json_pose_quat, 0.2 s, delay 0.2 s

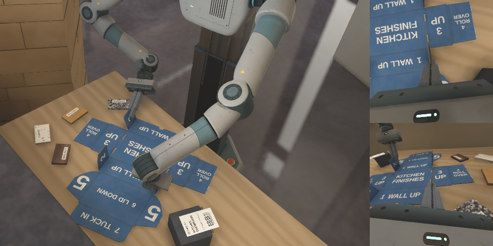R 409 -150 44, 89 23 -38, 12 -95 -30, 2. L 635 129 36, -40 -5 -91, -13 99 0, 2. Base. Camera 1376 526 1262, -63 -28 -72, -50 86 10
{"right": {"position": [0.409, -0.150, 0.044], "rotation": [0.159, -0.831, 0.030, -0.533], "gripper": 0.002}, "left": {"position": [0.635, 0.129, 0.036], "rotation": [0.206, 0.063, -0.976, 0.013], "gripper": 0.002}, "base": [0.000, 0.000, 0.000]}

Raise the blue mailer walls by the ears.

{"right": {"position": [0.426, -0.149, 0.057], "rotation": [0.133, -0.909, 0.043, -0.392], "gripper": 0.000}, "left": {"position": [0.626, 0.129, 0.049], "rotation": [0.086, 0.066, -0.994, 0.003], "gripper": 0.000}}
